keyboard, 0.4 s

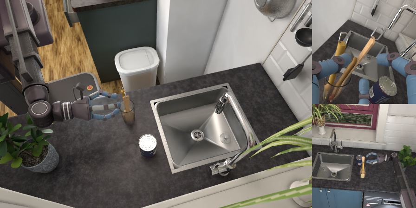R -142 710 402, 93 22 29, 27 12 -96, 46, tips 0 -31 147, 27 16 146, -27 16 146. Camera 1794, 1 87 50, 100 -1 0

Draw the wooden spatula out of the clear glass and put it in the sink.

> d12 w2 q3 x10 thumb 0 5 -1 index -4 -2 -1 middle 4 -2 -1
